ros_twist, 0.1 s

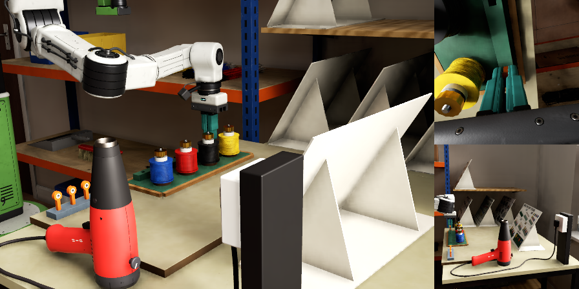R 708 261 75, -1 0 -100, -100 1 1, 8. Base. Camera 1650 -905 484, -59 75 -28, 79 61 -3

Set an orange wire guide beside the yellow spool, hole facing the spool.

twist: {linear: {x: -0.005, y: -0.005, z: -0.004}, angular: {x: 0.00, y: 0.00, z: 0.00}}
gripper: {position: 0.022}
cmd_vel: {linear: {x: 0.000, y: 0.000}, angular: {z: 0.00}}
